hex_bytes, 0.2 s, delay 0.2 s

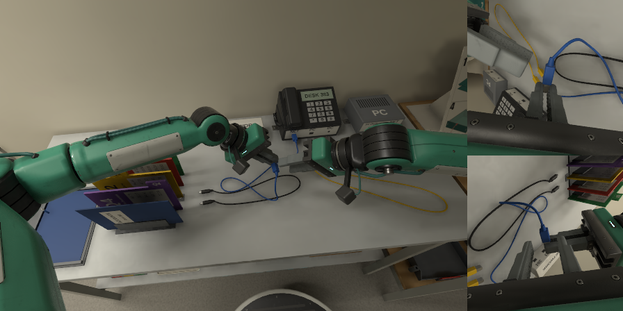R 115 478 317, -70 66 28, -70 -71 -6, 36. L 78 501 353, 71 71 6, -70 71 -6, 7. Base. Camera 643, -4 80 59, 100 5 0

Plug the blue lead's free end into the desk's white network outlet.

80780289F800800800ACA800800800800800800FFF800800800
